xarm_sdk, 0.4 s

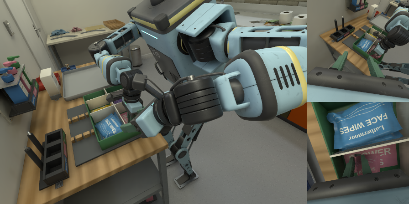R 347 159 858, 19 2 -98, 6 -100 -1, 20. L 374 369 1057, 42 -70 -58, -86 -52 1, 59. Base. Camera 440 701 1352, -29 -75 -59, -90 42 -9
right.set_servo_cartesian([346.8, 159.5, 857.8, -179.5, -11.2, 3.4])
right.set_gripper_position(153)
left.set_servo_cartesian([374.3, 369.4, 1057.3, 178.7, -54.8, -57.7])
left.set_gripper_position(459)
base.move(0.0, 0.0, 0.0)

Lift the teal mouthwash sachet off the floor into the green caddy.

right.set_servo_cartesian([343.2, 156.1, 902.7, -179.5, -11.2, 3.5])
right.set_gripper_position(177)
base.move(0.0, -0.1, 0.0)
